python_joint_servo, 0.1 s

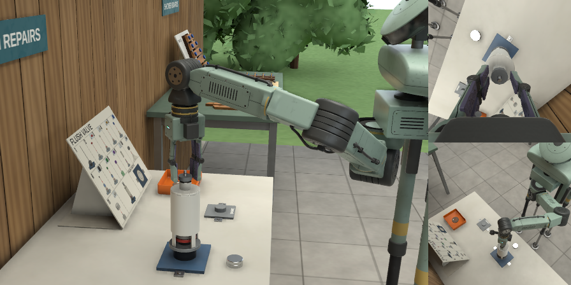R joints -68 117 79 91 -117 -99 -151, 704 144 236, -1 0 -100, 84 55 -1, 43. Torso joints 604. Base. Camera 496 1372 691, 11 -95 -29, -99 -12 2
arm.servo_j([-1.184, 2.034, 1.384, 1.592, -2.048, -1.732, -2.643])
arm.gripper.move(0.043)
torso.move(0.604)
base.move(0.000, 0.000, 0.000)

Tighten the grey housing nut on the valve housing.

arm.servo_j([-1.189, 2.054, 1.400, 1.589, -2.067, -1.715, -2.838])
arm.gripper.move(0.021)
